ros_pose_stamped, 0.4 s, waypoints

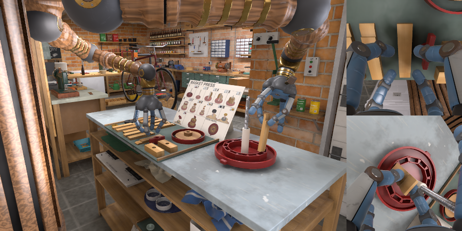R 700 -300 178, -48 2 -88, 6 100 -1, 8, tips 0 -14 178, 116 0 177, 0 14 178, -119 0 176. L 486 194 66, 0 0 -100, 66 -75 0, 55, tips 0 38 179, 38 0 179, 0 -37 179, -38 0 179. Base. Camera -117 -721 439, 61 74 -27, 77 -64 -2
right_pose: {position: {x: 0.6996, y: -0.3004, z: 0.1776}, orientation: {x: -0.028, y: -0.968, z: -0.004, w: 0.249}}
right_gripper: {position: 0.0083}
right_thumb: {thumb_x: 0.0000, thumb_y: -0.0139, thumb_z: 0.1782}
right_index: {index_x: 0.1165, index_y: 0.0000, index_z: 0.1770}
right_middle: {middle_x: 0.0000, middle_y: 0.0140, middle_z: 0.1777}
right_ring: {ring_x: -0.1189, ring_y: 0.0000, ring_z: 0.1762}
left_pose: {position: {x: 0.4863, y: 0.1936, z: 0.0665}, orientation: {x: 0.935, y: 0.355, z: 0.001, w: 0.001}}
left_gripper: {position: 0.0552}
left_thumb: {thumb_x: 0.0000, thumb_y: 0.0376, thumb_z: 0.1789}
left_index: {index_x: 0.0375, index_y: -0.0001, index_z: 0.1787}
left_middle: {middle_x: 0.0000, middle_y: -0.0372, middle_z: 0.1787}
left_ring: {ring_x: -0.0375, ring_y: -0.0003, ring_z: 0.1786}
base: {forward: 0.0000, left: 0.0000, turn_left: 0.000}

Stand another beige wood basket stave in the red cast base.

right_pose: {position: {x: 0.7007, y: -0.2995, z: 0.1753}, orientation: {x: -0.025, y: -0.968, z: -0.004, w: 0.250}}
right_gripper: {position: 0.0000}
right_thumb: {thumb_x: 0.0000, thumb_y: -0.0025, thumb_z: 0.1719}
right_index: {index_x: 0.1172, index_y: 0.0000, index_z: 0.1764}
right_middle: {middle_x: 0.0000, middle_y: -0.0028, middle_z: 0.1671}
right_ring: {ring_x: -0.1186, ring_y: 0.0000, ring_z: 0.1763}
left_pose: {position: {x: 0.4872, y: 0.1944, z: 0.0616}, orientation: {x: 0.935, y: 0.355, z: 0.000, w: 0.002}}
left_gripper: {position: 0.0551}
left_thumb: {thumb_x: 0.0000, thumb_y: 0.0373, thumb_z: 0.1792}
left_index: {index_x: 0.0378, index_y: -0.0001, index_z: 0.1788}
left_middle: {middle_x: 0.0000, middle_y: -0.0375, middle_z: 0.1788}
left_ring: {ring_x: -0.0380, ring_y: -0.0003, ring_z: 0.1788}
base: {forward: -0.0001, left: 0.0000, turn_left: 0.000}
